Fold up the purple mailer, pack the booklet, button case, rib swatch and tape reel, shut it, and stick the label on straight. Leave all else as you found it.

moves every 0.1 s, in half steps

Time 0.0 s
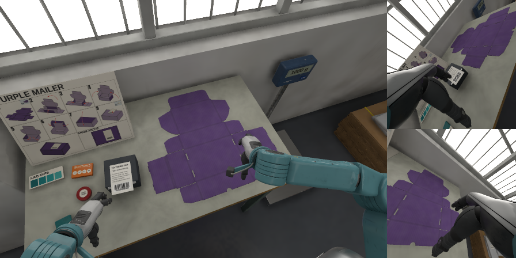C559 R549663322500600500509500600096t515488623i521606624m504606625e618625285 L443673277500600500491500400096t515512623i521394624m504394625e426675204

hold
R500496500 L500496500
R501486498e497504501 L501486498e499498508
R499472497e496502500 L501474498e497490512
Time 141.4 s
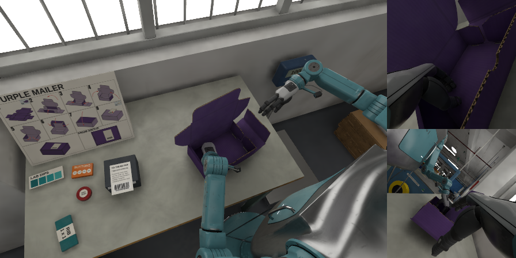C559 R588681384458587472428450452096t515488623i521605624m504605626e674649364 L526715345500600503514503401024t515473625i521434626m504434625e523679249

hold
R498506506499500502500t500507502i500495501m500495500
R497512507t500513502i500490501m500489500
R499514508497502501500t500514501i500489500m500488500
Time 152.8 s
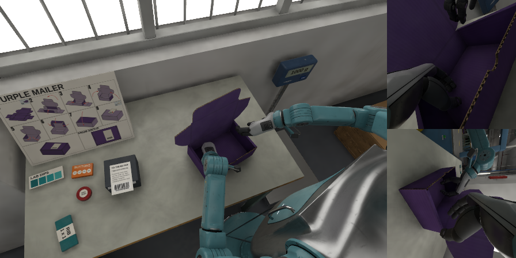C559 R563692371465576555414497449038t515520624i521573625m504573625e671656360 L527715345500600503515503401025t515473624i521434626m504434625e523679249

Re499452540
Re496454537
Re493456534
Rt500499500i500502500m500502500e492458531
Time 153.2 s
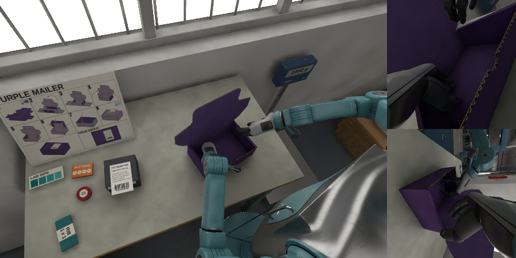C559 R564692371464576555414497449038t515520624i521573625m504573625e671646368 L526715345500600503515503401025t515473624i521434626m504434625e523679249

R502496505490508503500t500493500i500507500m500507500e502470518
R509490506480516507500t500489500i500511500m500511500
R510488506475522509500
R510490506472524510500
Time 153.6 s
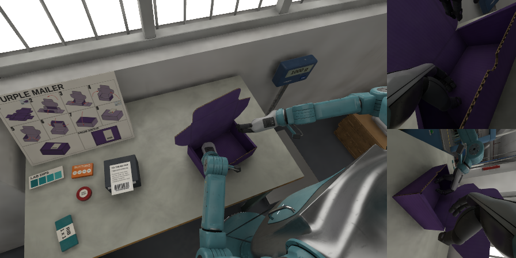C559 R565690372467581548409485462058t515511624i521583625m504583625e673643369 L527715345500600503515503401025t515473624i521434626m504434625e523679249

R510492508472524510500 Lt505497501
R509496510474522511500
R512498509474522511500
R512498509472524510500
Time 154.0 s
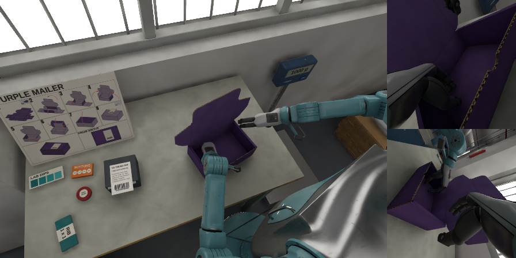C559 R568689372467587537406472482060t515509624i521584625m504584625e677644366 L527715345500600503514503401024t515473625i521434626m504434625e523679249

R510498508472524510500
R509498510474524511500
R511498511474524511500 Lt504497500
R512498509474522511500 Lt504497499
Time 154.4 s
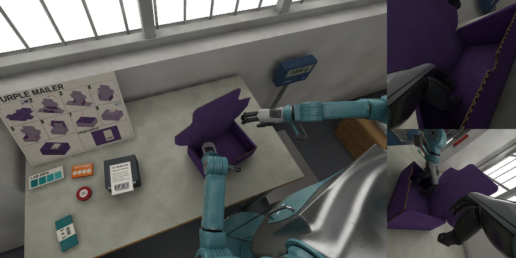C559 R571688373465591525407463506060t515509624i521584625m504584625e681645363 L527715345500600503514503401024t515473625i521434626m504434625e523679249

R510498508474522511500
R510498508472524510500 Lt504498499
R512500509472524510500
R512500509475522509500
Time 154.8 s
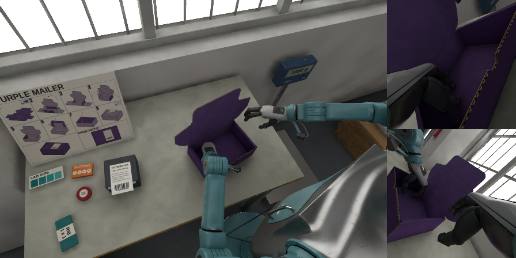C559 R573688374462591514412459526060t515509624i521584625m504584625e684647359 L526715345500600503514503401025t515473624i521434626m504434625e523679249

R512500509475522509500
R512500509472524510500 Lt504497501
R512500509472524510500e513506484
R512500507474524511500e513504484
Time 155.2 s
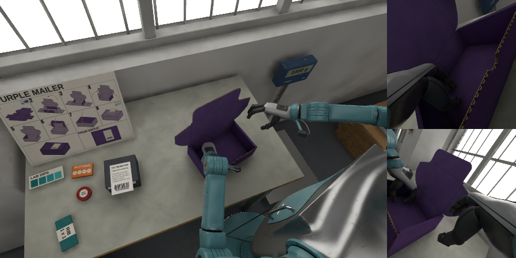C559 R575687375456590503422461549060t515509624i521584625m504584625e687648356 L527715345500600503514503401025t515473624i521434626m504434625e523679249

R512500509474524511500e514506482
R512500509472522510500e512510481
R512500507472522510500e510510480
R512500507475524509500e511510478
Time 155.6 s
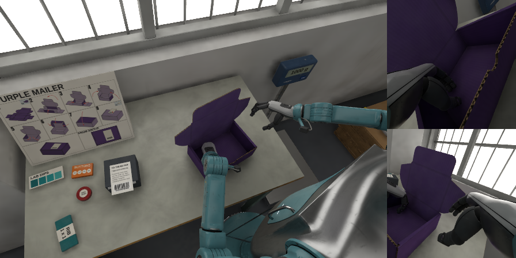C559 R578687376449586493435467569060t515509624i521584625m504584625e690650352 L527715345500600503514503401024t515473624i521434626m504434625e523680249

R510500508475524509500
R510502508472524510500 Lt505497500
R511502511472524510500
R511502511474522511500
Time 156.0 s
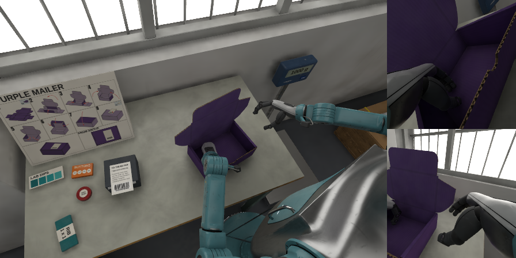C559 R580686377439578486453479586060t515509624i521584625m504584625e692652347 L527715345500600503514503401024t515473624i521434626m504434625e523679249

R508502512474522511500
R506504513473524509500
R501504520473524509500
R494504526475522509500
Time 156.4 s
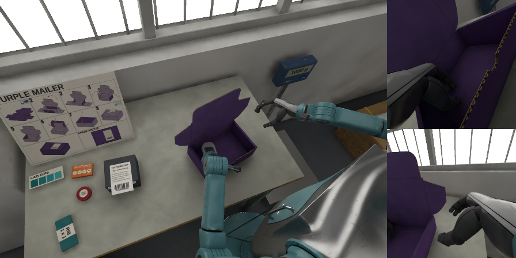C559 R581686380431570482470495595060t515509624i521584625m504584625e692655343 L527715345500600503514503401024t515473624i521434626m504434625e523679249

R473508545482516508500
R450512566492508503500
R438510546497502501500
R440506500
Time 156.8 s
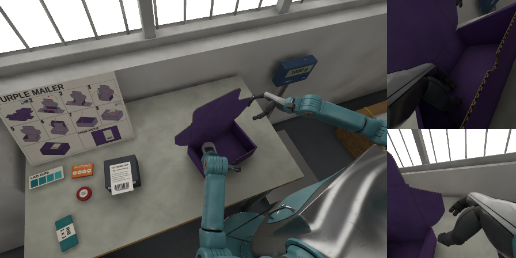C559 R571688389428567481475500597060t515509624i521584625m504584625e681661347 L526715345500600503515503401025t515473624i521434626m504434625e523679249

R455502463500504500500
R471500448500508500500
R489502435500516500500e481542439
R500504425500524500500e483548413
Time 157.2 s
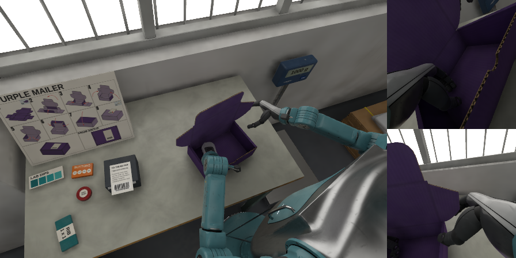C559 R566688377427567488484500599062t515509624i521585625m504587626e674670339 L527715345500600503514503401025t515473624i521434626m504434625e523679249

R491502425500532500500e462554396
R472502435500536500500
R450500452500536500500i501496500m500497499 Lt504496500
R434500465500534500500i501494500e396532443
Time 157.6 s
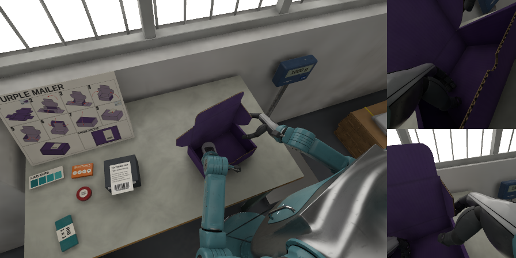C559 R560688365426567508511500599062t515509624i521588625m504584625e661681317 L527715345499600503514503401024t515473624i521434626m504434625e523679249

R422502484500530500500i501494501e397516493
R416502505500526500500i501494501m500501501e401504527
R420502522500520500500i501494501e412494549
R434500532500514500500i501495500e430486562
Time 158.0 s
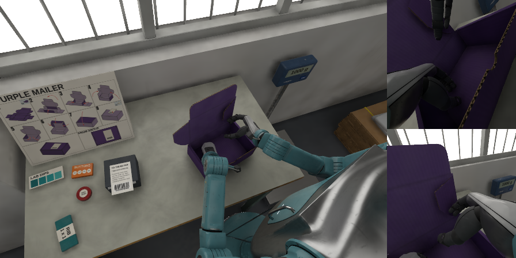C559 R546688367428567521528500596059t515509624i521582626m504585626e640682320 L527715345500600503515503401024t515472624i521434626m504434625e523679249

R477502515500502500500i501498500e482490545
R531502482498490499500e544500513 Lt504500501
R568502469498484499500i500502500e589500503 Lt503501501
R582502483500480500500i500503500 Lt502502501
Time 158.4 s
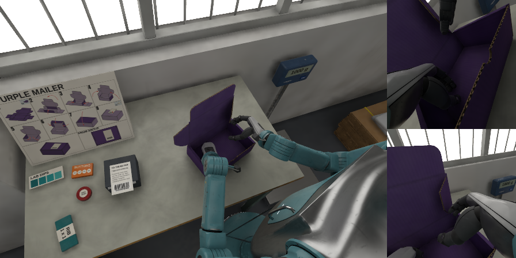C559 R552687364427567517523500597059t515509624i522581626m504585626e646681326 L527716345500600503515503401020t517468624i521434626m504434625e523679249

R583504503500476500500 Lt502504502
R584504516500472500500i500502499 Lt502505502
R559500515500478500500
R525500508i499501500 Lt501506501
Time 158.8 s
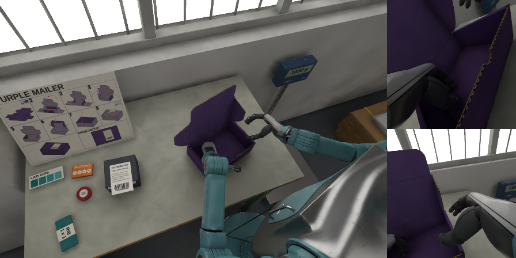C559 R566687366426567505507500600060t515509624i522583625m504585626e670675332 L527715346500600503515503401021t516469624i521434626m504434625e523679249

hold
Lt501507501
hold
Lt501508502
Rt500502501i500499500m500499500 Lt501508502
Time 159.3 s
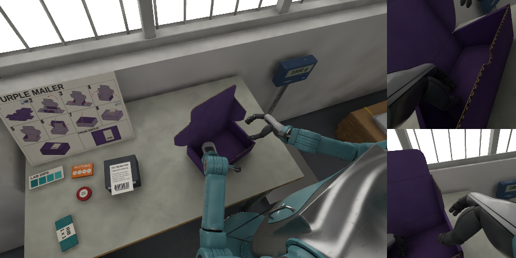C559 R566688366426567505507500600060t515509624i521584626m504585626e671674332 L527715346500600504515504401022t516470624i521434626m504434625e524679249

R506500502503492493500t500508501i500494500m500493500e511488522
R514498501509480484500t500512500i500488500m500488500 Lt501509502
R519496501512472481500t500511500i500488500m500487500
R519496501513470479500t500510500i500488500m500488500 L500524494
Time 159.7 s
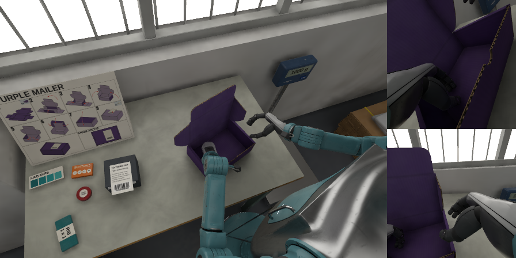C559 R569687366430572501497496600043t515518625i521576626m504576626e675670338 L527715346500600504515504401022t516470624i521434626m504434625e524679249

R520496499513470479500t500508500i500494500m500494500 L503494493
R518496498513472479500t500504500i500496500m500496500 L505450493t500510502
R517494496513472479500t500501499i500498499m500498499 L505406498t499505501
R513496494511470478500t500501500i500499500 L505390498503498499500t499497499
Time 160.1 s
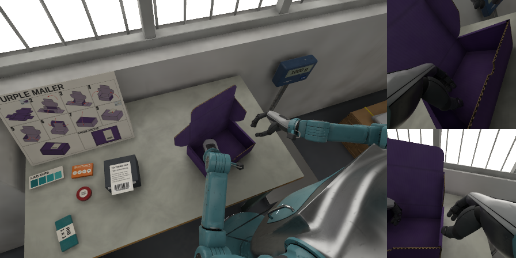C559 R574687365445583494472488595026t515526625i521567625m504567626e680662347 L527705345500600503515503401031t516479626i521434626m504433625e523679250

R509498495511470478500t500502500 L494410487506492491500t499501499i500494500m500494500
R502498494513470479500 L478436474509484484500t499506499i500488500m500488500
R497500490513472479500t500501500 L470462462511476478500t500514499i500484500m500484500
R493500486513472479500 L469478460514474475500i500487500m500487500
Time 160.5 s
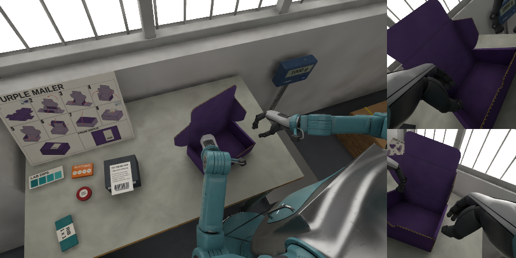C559 R575686363460591492450486585024t515527625i521567626m504566625e679657354 L524690340509599510526507404046t515483625i521423626m504423625e522679248

R486502486513470479500e472490532 L467488459514474475500m500493500
R483502484513470479500 L466492461512474475500t500503500
R477504482510472480500 L466492461512476475500
R473504481510472480500 L466492461513476477500
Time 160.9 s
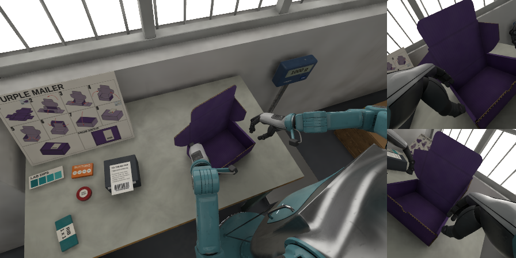C559 R572687360476597493430488571024t515527625i521567626m504566625e672656360 L518688332525594523546510412060t515491624i521416626m504416625e524680236

R471506482513470479500 L467494465513474477500
R468508483513470479500 L467496470514474475500
R455516493512474481500 L467498476514476475500
R443528503509476482500 L467498480514476475500
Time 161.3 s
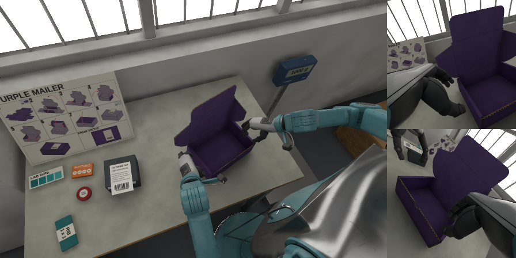C559 R565689357492600499416493553024t515527625i521567626m504566625e659657364 L511686326535586538563509423060t515491624i521416626m504416625e529681227

R439548517507484488500 L465500486515476474500
R445568530 L465502490515476474500
R458586535 L467502491514476475500
R470596533 L466500493516476476500e521500491
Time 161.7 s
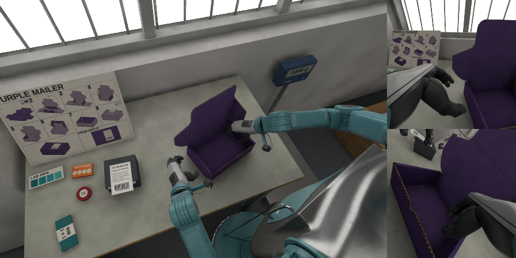C559 R554703362498600502412497547024t515527625i521567626m504566625e649661363 L504685324542573554577503436060t515491624i521416626m504416625e535681224

R482580523 L474500494511482483500e508498490
R494554510 L490502498
R499536504
R502532501
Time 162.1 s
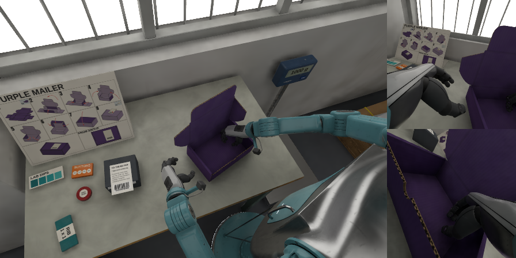C559 R551715365497600502412497547025t515527625i521567626m504566625e647664360 L501685323543567561582500442060t515491624i521416626m504416625e536681223

R504526500
R504528500
Rt501501500
hold
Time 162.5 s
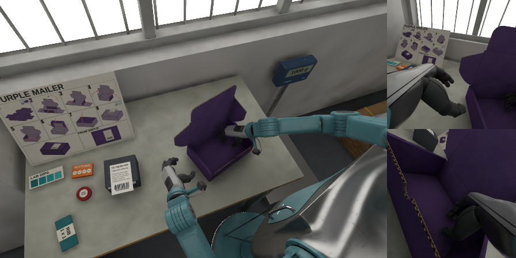C559 R551716365497600501412497547025t514526624i521567626m504566625e647664359 L501685323543567561582500442060t515491624i521416626m504416625e536681223

hold
Le479494483
Rt502502501 Le450482463
Le434474454
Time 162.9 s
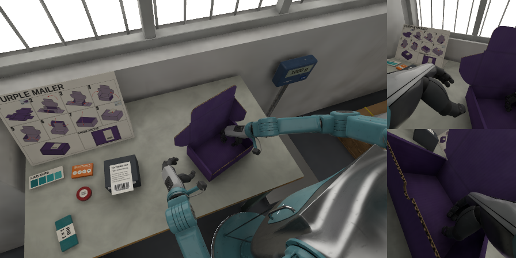C559 R551716365497600501412497547025t514526624i521567626m504566625e646664360 L501685323543567561582500442060t515491624i521416626m504416625e531679219

Rt502503501 Le433468458
Le433464463
Rt503503500 Le433460467
Le436458472
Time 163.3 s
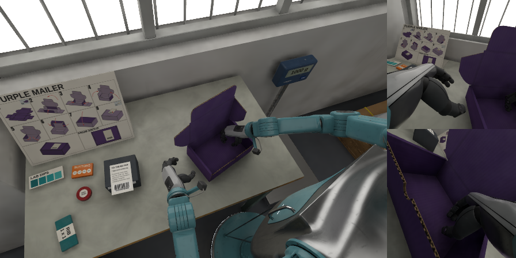C559 R551716365497600501412497547025t514526625i521567626m504566625e646664360 L501685323543567561582500442060t515491624i521416626m504416625e517672211

Rt503503500 Le437456479
Le440456483
Rt503504500 L496502505e444456490
L484504524e455476516
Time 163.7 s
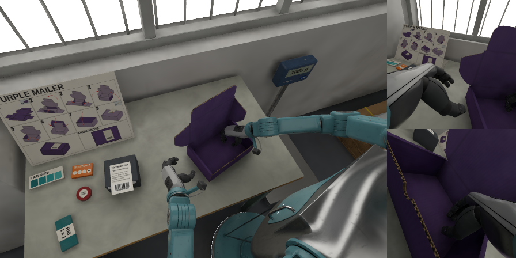C559 R551716365498600501412497547025t515527625i521567626m504566625e646664360 L500685324543567561582500442060t515491624i521416626m504416625e504663208

L469508550e471500546
L463512567e479514565
L464512569
Rt503504500 L492508559
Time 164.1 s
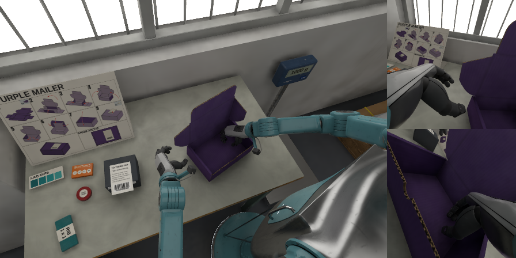C559 R551716365498600501412497547025t515527625i521567626m504566625e646664360 L494687337543567561582500442060t515491624i521416626m504416625e499664220

L529502546
Rt504505500 L554502526500496500500
L561502505500492500500
L566502485500482500500
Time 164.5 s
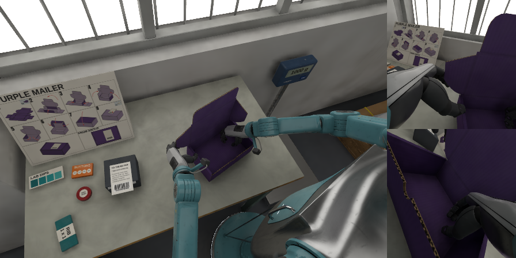C559 R551716365498600501412497547025t515527625i521567626m504566625e646664360 L505688341540567562584500446061t515491624i521415626m504415625e506671226

L569502474500474500500
Rt504505499 L571502483500468500500i500501500
L569502504500466500500e619542526
L563500531501464498500i501505500m500503500e600530553
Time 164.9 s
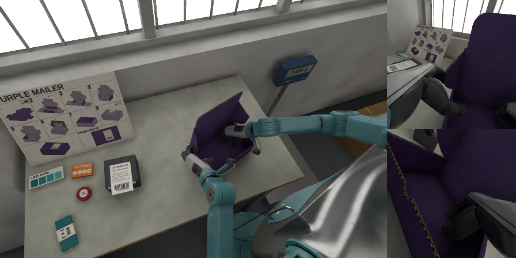C559 R551716365498600501412497547024t515527624i521567626m504566625e646664360 L518688339524567570595500468063t515491624i520411625m504415625e529681227

L555500552501464498500i501506500e571518576
L540500568500468500500i501507500m500500499e537508590
L525502579500474500500i501507500m500499500e508500600
Rt504505500e506504496 L506502582500482500500i501507500m500499500e481490596
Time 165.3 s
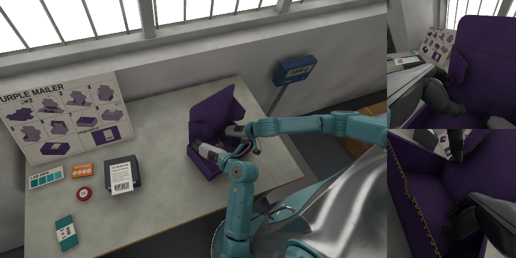C559 R551716365498600502412497547024t515528624i521567626m504566625e646664360 L525687353507567574600500490059t515491624i521417625m504416625e538683245

L493502572500488500500e463482582
L496500520500498500500i501501500e442484526
Rt502501500 L506502457498510499500i501499500e445496461
L501504423498518499500i500498500e461504415
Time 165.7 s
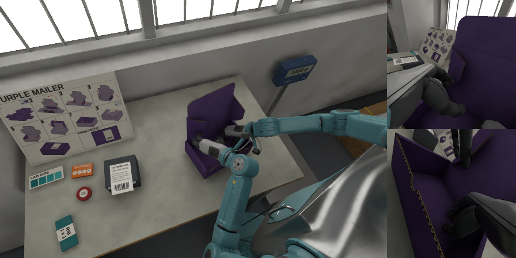C559 R551716365497600502412497547019t517532623i521567626m504566625e647663360 L525687352508567574599500489059t515491624i522420625m504415625e529680250

Rt501498501 L485504419500520500500i500497500
Rt501497501 L466502424500524500500i500497500
Rt501496502i501499500 L453502428498528499500t500501500i500497500m500499500
Rt500495502 L460498443495530502500t500506500i499492500m500494500e413450420
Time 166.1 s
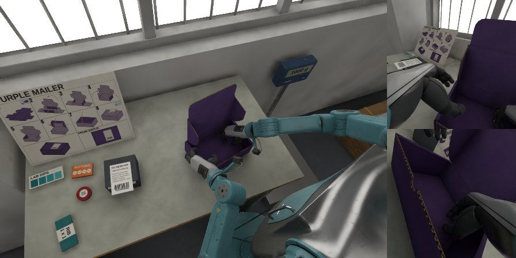C559 R551716365497600502412496547020t516532623i521566626m504566625e647663360 L519687336521567571596500471061t515491624i522416625m504415625e517677229

Rt500494502 L474492464491530507500t500507500i499492500m500493500
L481492477487530510500
R507522499t500493502 L484492481487530510500
R513492490t500492502 L483492478487530510500
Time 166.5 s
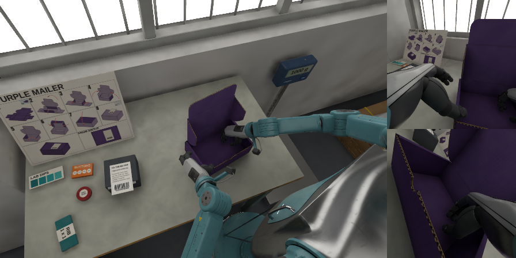C559 R551716365497600502412496547019t516531624i522566626m504566625e647663360 L516686330530574561588503453074t515497624i521409625m504409625e501666221

R522450478 L483492478487532510500
R521412474t500495501 L485492477487532510500
R524400471t499501499 L488492476488530508500
R537408472t499503499 L485492477488530508500
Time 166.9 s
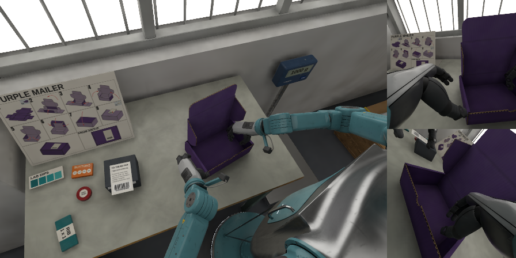C559 R556698359497600502412496547026t516525625i522566626m504566625e650661362 L513684324537582544573504432074t515498624i521409625m504408625e490654217

R556422473t499502499i499501500m500501500e539470522 L485492477487530510500
R574438482499492502500t500495500i499507500m500506501e567460520 L485492477487530510500
R584452495500482504500t500489500i500513500m500512500e597448515 L488492476487530510500
R576468509501474509500t500484500i500517500m500516500e608436509 L487492478487530510500
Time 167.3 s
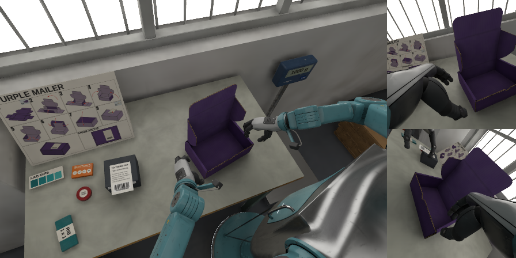C559 R571686357493600502408493539040t515520625i521575626m504574625e664653366 L510683318538588528555502417074t515498624i521409625m504408625e483642215

R563480521500468511500t500484500i500515500m500516500 L487494478488530508500
R552486527502466512500m500510500 L489496485493520506500
R547488527502464512500
R546488529501464513500
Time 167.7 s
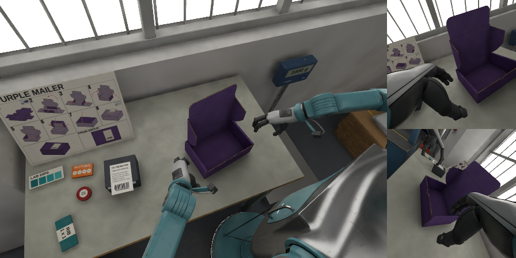C559 R582683362484599501402485514065t515506625i521587626m504587625e684637366 L508682315538591519545500411074t515498624i521409625m504408625e480635214

R546488531501466513500
R544488530501466513500
R542490530502468512500 L500500500
R530492523501478509500
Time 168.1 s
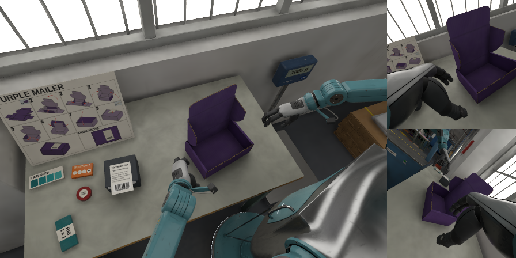C559 R591680368476597498403475491066t515506625i521587626m504587625e694622363 L508682315538590519545500411074t515498624i521409625m504408625e480636214

R513496510500490504500
hold
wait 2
R500500500
R501498498
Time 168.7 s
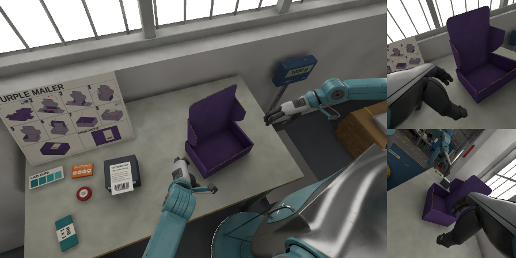C559 R592680369475597497404474489066t515506625i521587626m504587625e695621363 L508682315538591519545500411074t515498624i521409625m504408625e480636214

R501498496 L501500498
hold
hold
hold
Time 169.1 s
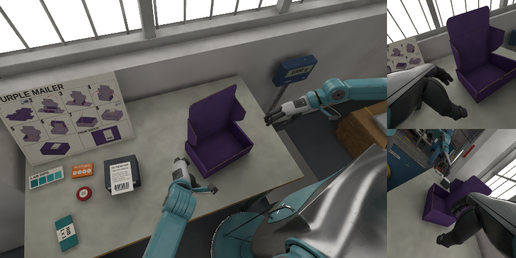C559 R592679368475597497404474489066t515506625i521587626m504587625e695620363 L508682315538591519545500411074t515498624i521409625m504408625e480635214

R523502535
R546502568
R557502583
R558504581
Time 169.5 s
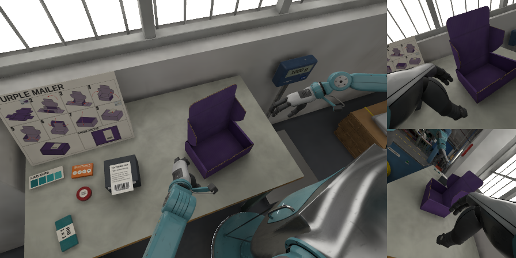C559 R602680382474597497404474489066t515506625i521587626m504587625e698617361 L508682315538591519545500411074t515498624i521409625m504408625e480635214

R556504581
R551502576
R533502547
hold
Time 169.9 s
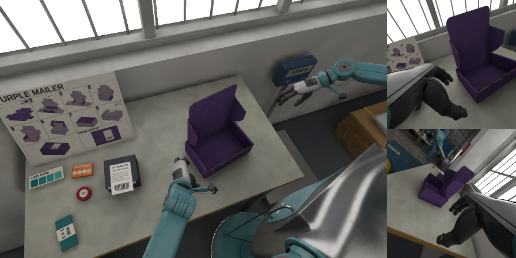C559 R610680395474597497404474489066t515506625i521587626m504587625e698616361 L508682315538591519545500411074t515498624i521409625m504408625e480635214

L500500500
hold
R500500500 B500501499
B500507493
